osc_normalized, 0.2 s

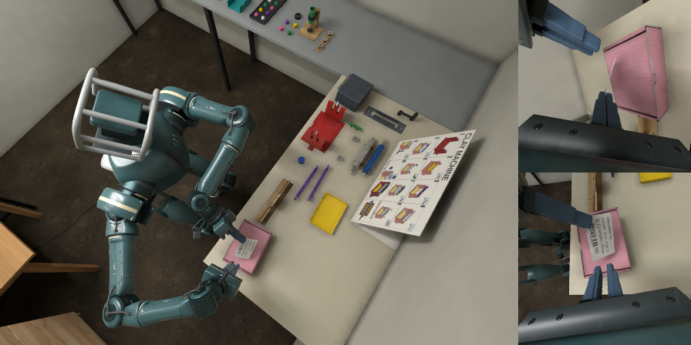R 467 -264 980, 7 50 -86, 99 -10 3, 10. L 460 -170 991, 74 -25 -63, -45 51 -73, 0. Base. Camera 605 -221 1949, -17 29 -94, 93 35 -6

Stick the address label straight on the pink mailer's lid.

[-0.003, 0.022, -0.011, 0.065, -0.007, -0.021, 0.82, -0.007, -0.004, -0.047, 0.000, 0.000, -0.013, 1.00, 0.000, 0.000, 0.000]
